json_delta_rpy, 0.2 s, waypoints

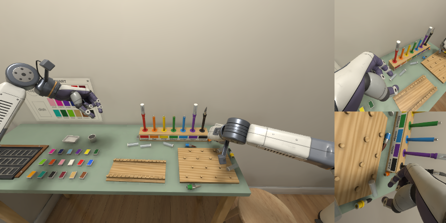R 618 -249 78, 35 -57 -75, 67 70 -22, 14, tips 15 26 124, 15 68 125, 6 43 74, -10 40 66, -21 39 59. L 585 280 262, -26 -57 -78, -95 31 8, 13, tips 15 -27 124, 15 -66 126, 6 -43 74, -10 -40 66, -21 -39 60. Base. Camera 139 1 558, 84 1 -55, 1 -100 0

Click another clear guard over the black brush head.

{"right": {"position": {"x": -1.1, "y": -3.0, "z": -7.7}, "rotation": {"roll": 7.1, "pitch": -1.0, "yaw": -7.1}, "grip": 0.14, "thumb": {"thumb_x": -0.2, "thumb_y": 0.1, "thumb_z": 0.0}, "index": {"index_x": 0.0, "index_y": 0.4, "index_z": 0.0}, "middle": {"middle_x": -0.1, "middle_y": 0.1, "middle_z": -0.1}, "ring": {"ring_x": 0.0, "ring_y": 0.0, "ring_z": -0.2}, "little": {"little_x": 0.3, "little_y": 0.0, "little_z": 0.2}}, "left": {"position": {"x": -0.1, "y": -0.1, "z": -0.1}, "thumb": {"thumb_x": -0.1, "thumb_y": 0.6, "thumb_z": 0.0}, "index": {"index_x": -0.1, "index_y": 0.3, "index_z": 0.0}, "middle": {"middle_x": -0.1, "middle_y": -0.1, "middle_z": 0.2}, "ring": {"ring_x": 0.0, "ring_y": 0.0, "ring_z": -0.1}, "little": {"little_x": 0.2, "little_y": 0.1, "little_z": 0.1}}, "base": {"forward": 0.1, "left": 0.0, "turn_left": 0.0}}
